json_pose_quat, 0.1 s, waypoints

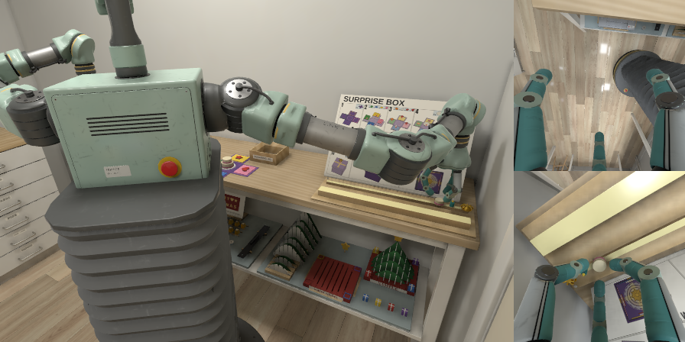R 58 -777 873, 0 0 -100, 100 -7 0, 36, tips 0 -26 147, 22 13 146, -22 13 146. L 439 265 1056, 0 0 -100, 0 -100 0, 142, tips 0 82 147, 71 -41 147, -71 -41 147. Base. Camera -653 -199 1342, 89 -6 -44, -9 -99 -4
{"right": {"position": [0.058, -0.777, 0.873], "rotation": [0.000, 0.730, 0.683, 0.001], "gripper": 0.036, "thumb": [0.000, -0.026, 0.147], "index": [0.022, 0.013, 0.146], "middle": [-0.022, 0.013, 0.146]}, "left": {"position": [0.439, 0.265, 1.056], "rotation": [0.000, -1.000, 0.000, 0.001], "gripper": 0.142, "thumb": [0.000, 0.082, 0.147], "index": [0.071, -0.041, 0.147], "middle": [-0.071, -0.041, 0.147]}, "base": [0.000, 0.000, 0.000]}

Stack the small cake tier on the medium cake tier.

{"right": {"position": [0.058, -0.777, 0.855], "thumb": [0.000, -0.026, 0.146], "index": [0.023, 0.013, 0.147]}, "left": {"position": [0.438, 0.265, 1.056], "rotation": [0.000, -1.000, 0.000, 0.000]}, "base": [0.000, 0.001, 0.001]}
